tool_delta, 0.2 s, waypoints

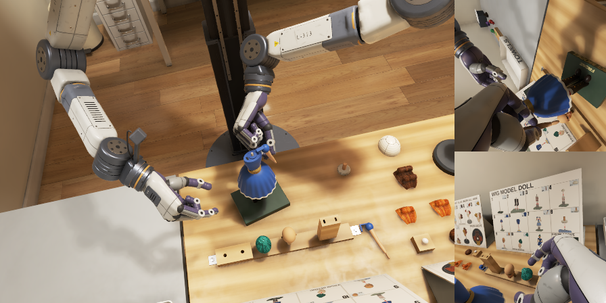R -143 669 330, 79 57 20, 25 0 -97, 29, tips 15 16 124, 15 77 125, 6 44 74, -10 40 66, -21 40 59. L -10 665 435, 45 57 -68, 89 -24 39, 0, tips 16 -36 124, 17 -53 126, 7 -45 63, -10 -43 56, -22 -42 51. Base. Camera 861, -13 82 55, 99 15 0

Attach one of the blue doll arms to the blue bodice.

R500500500500500500499t500500500i500500500m500500499r500500500l500500500 L505499503500500500500t501488496i501512496m500500500r500500500l501500500
